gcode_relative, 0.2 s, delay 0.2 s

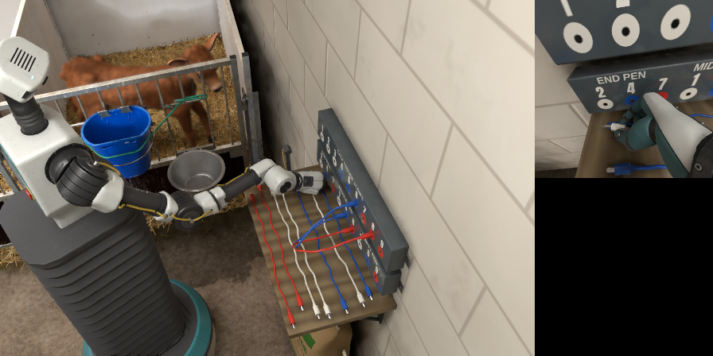R 696 -294 52, 47 49 -74, 70 -71 -3, 2, tips 16 35 124, 16 58 126, 7 45 63, -10 41 56, -22 42 51. Base. Camera -127 -1137 1350, 40 54 -74, 76 -64 -5

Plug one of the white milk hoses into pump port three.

G91 G1 X-3.2 Y-2.0 Z22.4 A1.0 B0.7 C-8.1 S0.0
M100 (thumb) 1.7 6.8 -3.0
M100 (index) 1.3 -5.8 -3.9
